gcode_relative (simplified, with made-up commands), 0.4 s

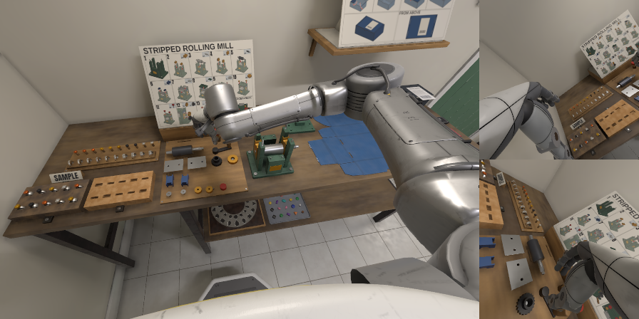R 629 25 120, 7 -11 -99, 80 59 -2, 47, tips 13 19 134, 26 82 135, 7 82 135, -11 43 71. L 435 517 445, 0 0 -100, -100 0 0, 104, tips 9 10 133, 25 -112 135, 6 -113 135, -11 -113 131. Base. Head -9 51. Camera 129 -10 603, 61 -10 -78, -16 -99 0

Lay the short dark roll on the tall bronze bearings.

T1 G91 G1 X16.8 Y49.1 Z-21.9 A1.1 B5.3 C-15.1 S46.4
